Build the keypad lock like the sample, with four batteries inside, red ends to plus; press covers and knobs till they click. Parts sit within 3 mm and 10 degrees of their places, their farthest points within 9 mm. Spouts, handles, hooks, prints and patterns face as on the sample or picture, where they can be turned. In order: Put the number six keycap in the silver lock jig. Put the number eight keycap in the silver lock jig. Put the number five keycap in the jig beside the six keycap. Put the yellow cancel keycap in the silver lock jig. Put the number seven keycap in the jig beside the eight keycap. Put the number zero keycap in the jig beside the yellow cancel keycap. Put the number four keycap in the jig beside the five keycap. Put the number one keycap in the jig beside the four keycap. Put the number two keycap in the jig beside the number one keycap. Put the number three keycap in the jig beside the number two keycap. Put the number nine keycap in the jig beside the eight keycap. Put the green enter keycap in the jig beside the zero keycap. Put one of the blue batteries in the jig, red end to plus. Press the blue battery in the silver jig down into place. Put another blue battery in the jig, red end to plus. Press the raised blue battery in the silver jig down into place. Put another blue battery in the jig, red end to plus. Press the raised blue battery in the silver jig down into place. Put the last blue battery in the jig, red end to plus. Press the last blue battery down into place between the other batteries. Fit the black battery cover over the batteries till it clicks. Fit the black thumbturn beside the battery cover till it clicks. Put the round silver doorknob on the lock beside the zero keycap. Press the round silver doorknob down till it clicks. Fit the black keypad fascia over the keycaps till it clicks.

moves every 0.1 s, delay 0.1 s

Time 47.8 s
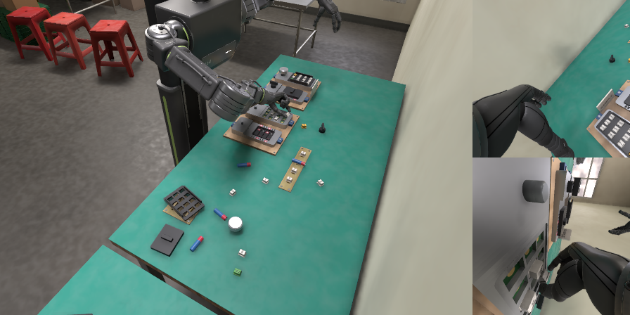C546 R550680490570559460551497586015t513520604i513559605m505537562r491534556l482533550e493620422 L593625568500600500421500561081t513510603i518411604m503410605r489410602l476412586e528615629

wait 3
Rt500504500i500495500
hold
Rt500504500i500495500
Rt500503500i500496500
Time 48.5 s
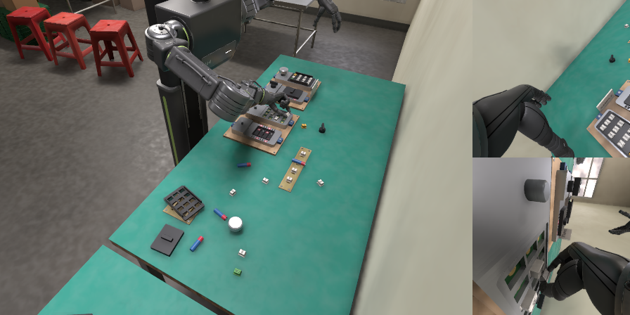C546 R550680490570559460551497586010t513523604i513555605m505537562r491534556l482533550e493620422 L593625568500600500421500561081t513510603i518411604m503410605r489410602l476412586e528615629

Rt500503500
Rt500503499i500496498r500500499l500500499
Rt500507498i501491497m500500498r500500498l500500498
Rt500509497i501490497m500500497r500500497l501500498
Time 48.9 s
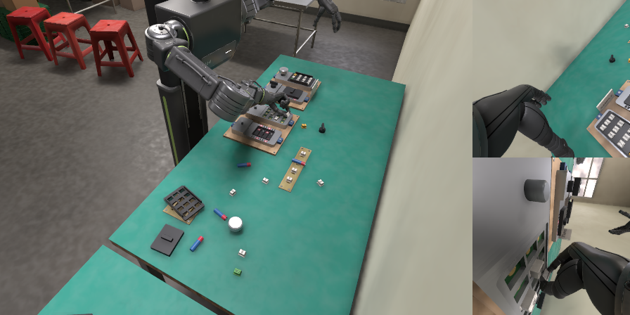C546 R550680490570559460551497586008t513524604i513553605m505537562r491534555l482533550e493620422 L593625568500600500421500561081t513510603i518411604m503410605r489410602l476412586e528615629

R500495498500500501500t500510497l501500498e498498497
R502486495501501503500t501510497m500500497r500500498l501500498e494495492
R505481491504503507500r500500498e492490489
R507481488508506512500t501509498i502490497m500500497r500500498l500500498e493483488
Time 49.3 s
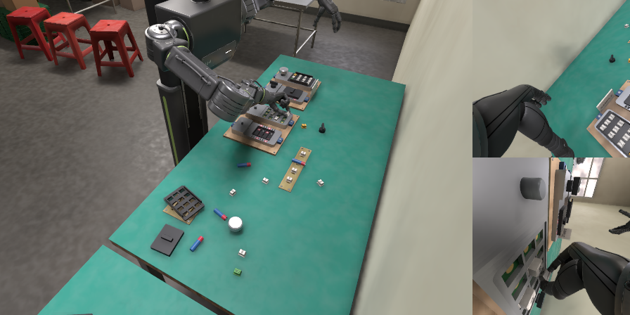C546 R551679489570560460552497586007t513525604i513552605m506537559r491534552l482533548e492619421 L594625568500600500421500561081t513510603i518411604m503410605r489410602l476412586e528615629

R508485486511508516500e495479490
R509488486513509518500m500500497r500500498l500500498e497476492
R509490485515510518500e497475493
R510492485516510518500i501491497m500500498r500501498l500501498
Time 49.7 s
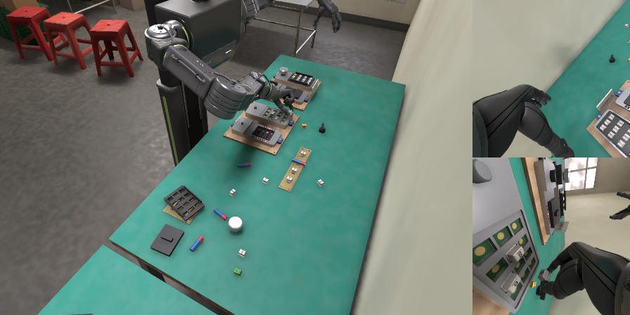C546 R553675485554575462559497580007t513525604i514552605m506537555r492533550l482533545e490611417 L593625568500600500421500561081t513510603i518411604m503410605r489410602l476412586e528615629

R509494484516510518500
R510496483516510518500m500501498
R510496483517510517500
R510497483517510517500t501510497r500501499l500501499
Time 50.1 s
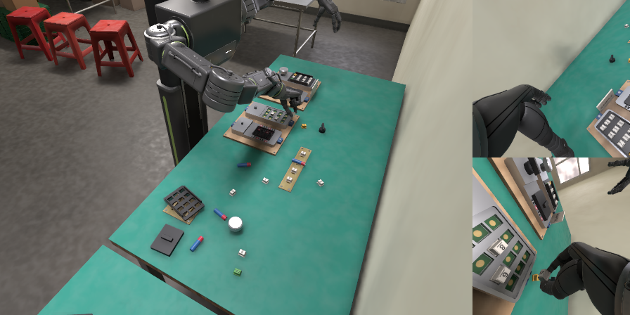C546 R555674481537588470567497574007t513525604i513552605m506537553r492534548l482534544e489606416 L593625568500600500421500561081t513510603i518411604m503410605r489410602l476412586e528615629

R509498483518510516500
R509499483518511516500
R509500483519511515500
R509500483519511514500r500501499
